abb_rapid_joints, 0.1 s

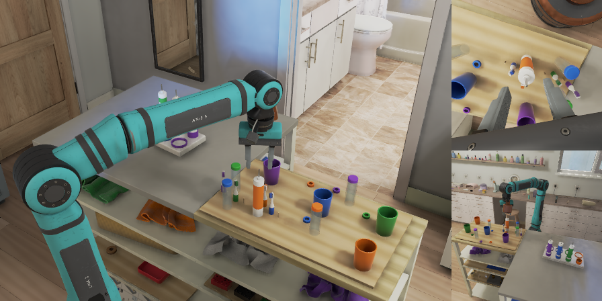R joints 28 -12 100 0 92 -55, 473 -222 1070, 0 0 -100, -45 90 0, 48. Base. Camera -548 -732 1856, 72 43 -55, 51 -86 -1
MoveAbsJ [28.2,-12.0,100.0,0.0,92.0,-54.7], vmax, fine, tool0;
g_MoveTo 47.6;
Set_base [0.0,0.0,0.0];

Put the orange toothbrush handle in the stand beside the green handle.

MoveAbsJ [28.3,-12.1,100.8,0.0,91.2,-54.7], vmax, fine, tool0;
Set_base [-0.2,-0.2,0.0];
